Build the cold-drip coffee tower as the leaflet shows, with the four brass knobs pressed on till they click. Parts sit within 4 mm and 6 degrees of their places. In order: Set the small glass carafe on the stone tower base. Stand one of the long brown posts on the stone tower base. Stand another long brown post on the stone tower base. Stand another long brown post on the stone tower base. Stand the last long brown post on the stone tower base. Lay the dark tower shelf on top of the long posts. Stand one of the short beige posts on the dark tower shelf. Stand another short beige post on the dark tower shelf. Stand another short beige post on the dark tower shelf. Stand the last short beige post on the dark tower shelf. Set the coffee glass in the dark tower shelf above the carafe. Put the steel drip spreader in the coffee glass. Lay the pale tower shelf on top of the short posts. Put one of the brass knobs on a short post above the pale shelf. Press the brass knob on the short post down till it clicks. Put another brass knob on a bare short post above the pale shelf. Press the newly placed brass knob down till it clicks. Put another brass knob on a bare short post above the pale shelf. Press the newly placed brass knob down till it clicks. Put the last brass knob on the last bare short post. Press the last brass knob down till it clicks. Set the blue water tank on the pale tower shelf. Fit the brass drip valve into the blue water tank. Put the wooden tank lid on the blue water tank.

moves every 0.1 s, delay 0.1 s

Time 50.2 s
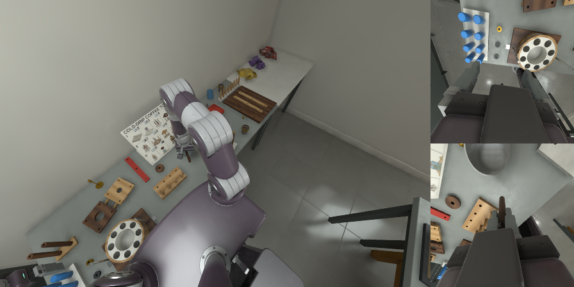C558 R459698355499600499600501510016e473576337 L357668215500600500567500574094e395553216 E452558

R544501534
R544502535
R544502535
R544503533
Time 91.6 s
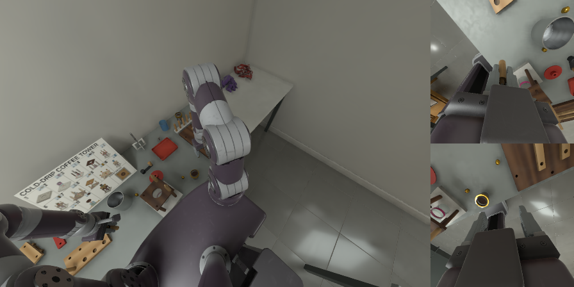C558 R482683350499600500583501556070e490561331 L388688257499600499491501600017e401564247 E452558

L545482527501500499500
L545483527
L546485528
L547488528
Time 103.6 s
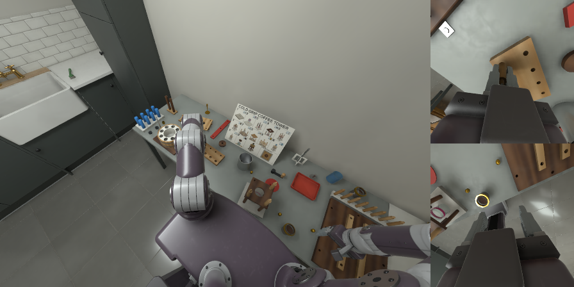C555 R616684255500600501561501421070e598562245 L470732402500600501599500515017e474620359 E539554

L500486499
L501475498
L507470493500501500500
L514471486
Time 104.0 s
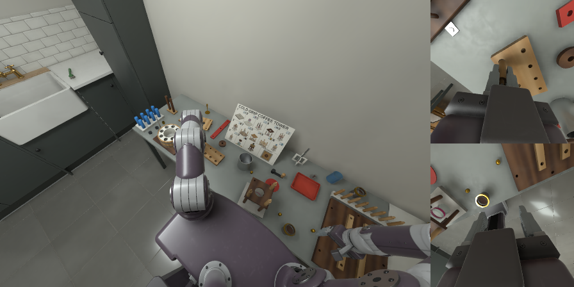C555 R616684255500600501561501421070e598562245 L471725402500600501599500515017e474614359 E539554

L523471479499502500500
L531471472499503500500
L536471467499503500500
L538472465499504500500
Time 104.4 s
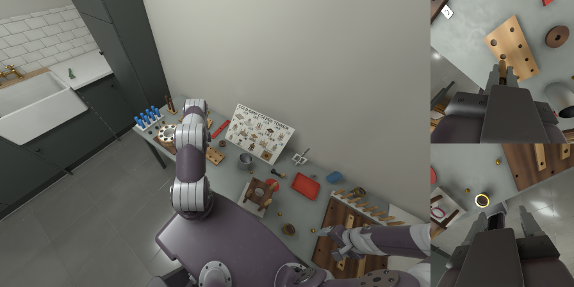C555 R616684255500600501561501421070e598562245 L481714393500600501599500512017e480599357 E539554

L538473464499504500500
L539475464499504499500
L539476464499503499500
L539476464499503499500
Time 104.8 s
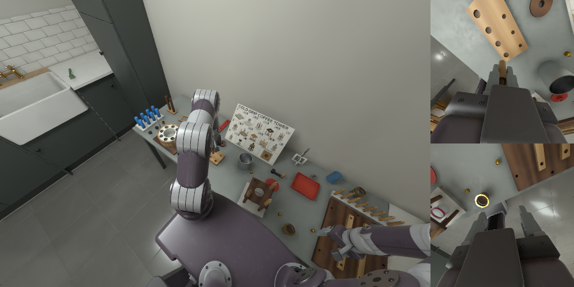C555 R616684255500600501561501421070e598562246 L497703379500600501600500506017e490584350 E539554

L539476464500504500500
L540477464499504500500
L540478463499504499500
L540478463499504499500
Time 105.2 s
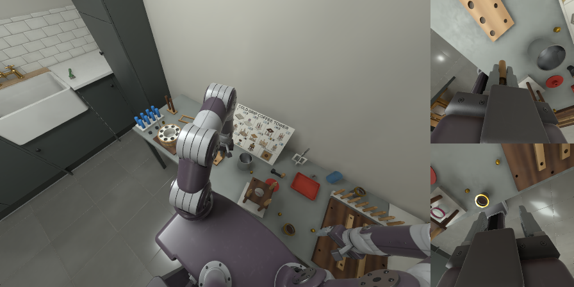C555 R616684255500600501561501421070e598562246 L513694364499600501600501502017e502573341 E539554

L540479463499504499500
L541480463499503500500
L541481463499503500500
L541482463499504499500
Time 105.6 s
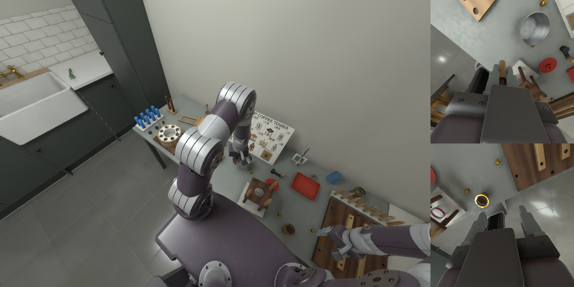C555 R616684256500600501561501421070e598562246 L530685349499600501600501497017e512565329 E539554

L541484462499504499500
L540486463499504499500
L536491467499503499500
L530496473499503499500
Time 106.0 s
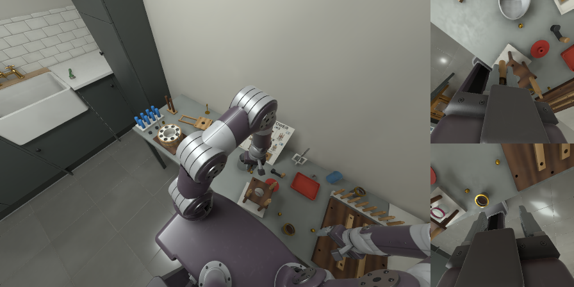C555 R616685256500600501561501421070e598562246 L546679335500600501600501491017e520560316 E539554

L520504481
L511510489
L504509496
hold
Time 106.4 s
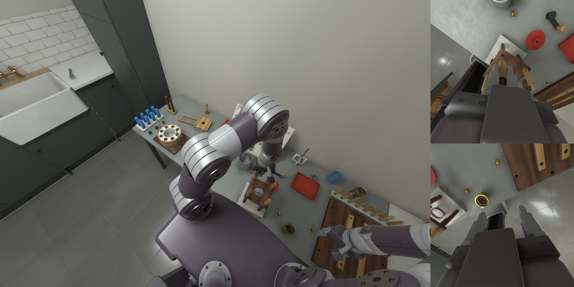C555 R616685256500600501561501421070e598562246 L554681328500600500599500489017e526562312 E539554

hold
L499499499
L499500499
L499506500
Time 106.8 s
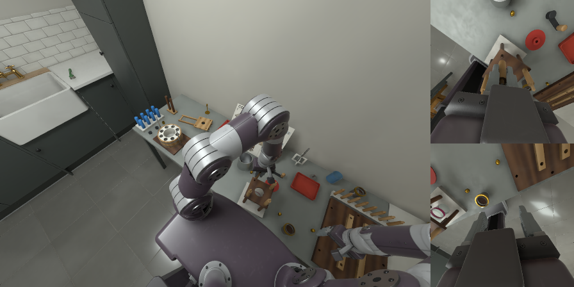C555 R616685256500600501561501421070e598562246 L554682328500600500599500489017e527563312 E539554

L498513501
L498514501
L498512500
L498509499
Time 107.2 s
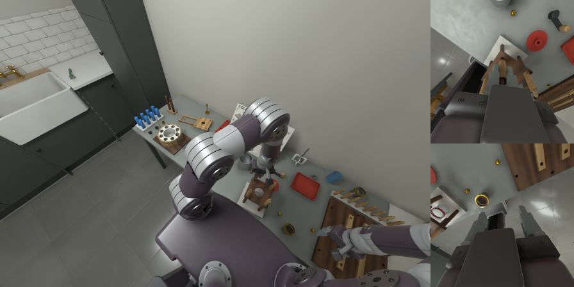C555 R616685256500600501561501421070e598562246 L554687328500600500599500489017e529566313 E539554

L498508499
L499507500
L499508500
L499509500
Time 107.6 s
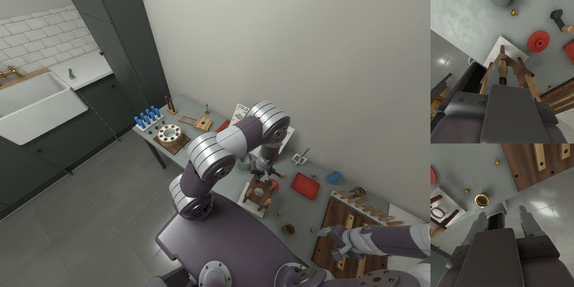C555 R616685256500600501561501421070e598562246 L554691328500600500599500489017e530569314 E539554

L498509500
L499506500
hold
hold
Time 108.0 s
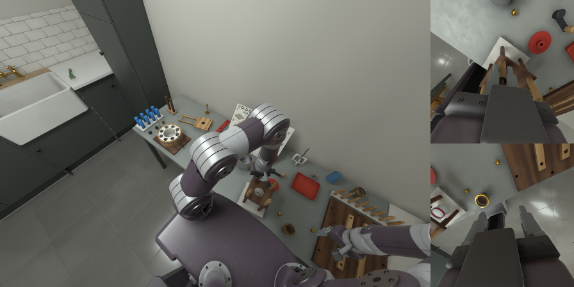C555 R616685256500600501561501421070e598562246 L554694329500600500599500489017e532572315 E539554

hold
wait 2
R491502506 L498500499500501500513
R483507512 L498498499
R478519517500499500500 L499488500500500500500
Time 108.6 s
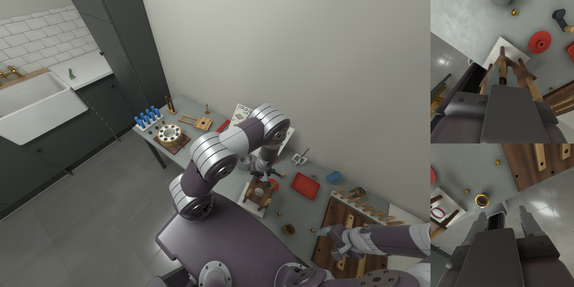C555 R615685257500600501561501420070e597562247 L554694329500600501599500489018e532572315 E539554

R476530518 L499474500
R475539519500499499500 L499463499
R476542518500499499500 L498459499500500500503
R479540515 L493464502500501500500
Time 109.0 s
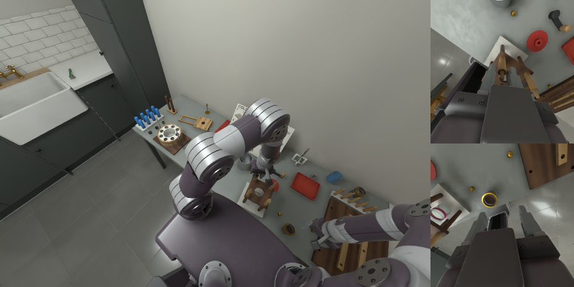C555 R606697264500600500561500421070e597572257 L554685328500600501599500489030e528565312 E539554

R483535513500499500500 L486473505500502500509
R487527510 L473483510499504501500
R491519507 L462491516500506501511
R496510504 L453498520500507501500
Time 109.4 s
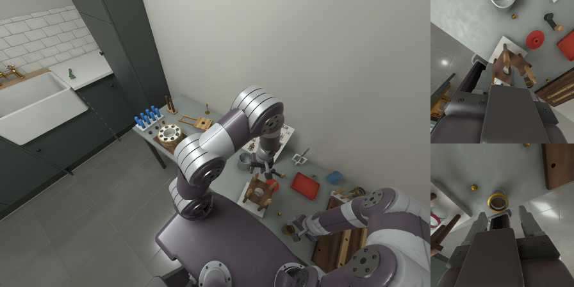C555 R599712270500600499562500422070e593587264 L548673331500600501599500486042e519556311 E539554

L448503521500508500511
L446507521500508500500
L446509521501508501506
L447512522501508502500
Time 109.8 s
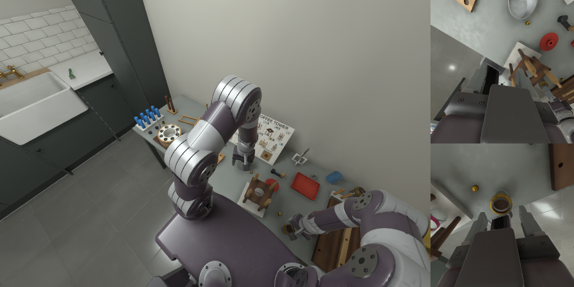C555 R598715271500600500562500422070e592590264 L528674339501600500597499475064e509554317 E539554

L448514521501508501500
L452515519500507501500
L457515516501506501500
L467513512501505501500
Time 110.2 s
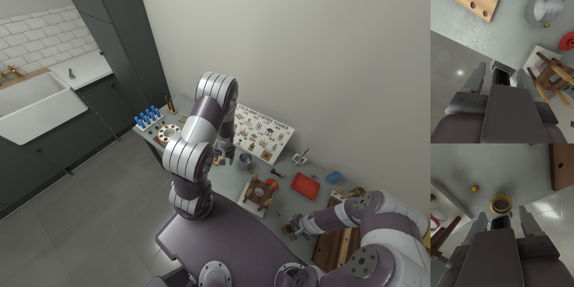C555 R598715271500600500562500422070e592590264 L508680347501600500593499464070e498557326 E539554

L478510508501503501500
L489505504
L496502501
hold
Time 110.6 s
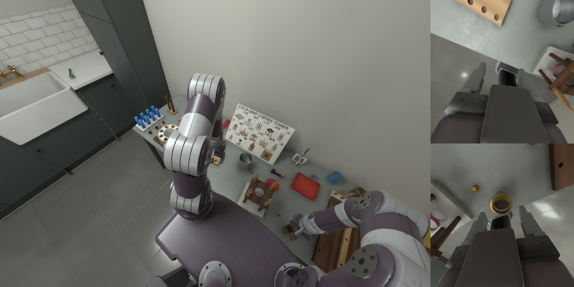C555 R598715270500600500562500422070e592590263 L498684351500600500592500460070e493560331 E539554

hold
L499499499
hold
hold
